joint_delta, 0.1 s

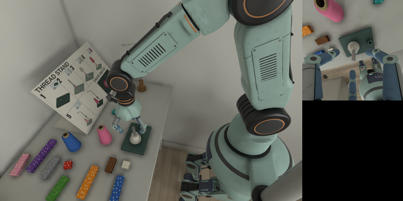R joints -15 14 112 -1 48 149, 402 117 140, -3 1 -100, -69 -73 1, 74, tips 0 -45 147, 39 23 147, -39 23 147. Torso joints 271. Base. Camera 209 419 668, 23 -64 -73, -94 -33 -1

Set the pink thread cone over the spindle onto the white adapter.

R495508442494549508501t500499500i501500500m500500500 B500500500
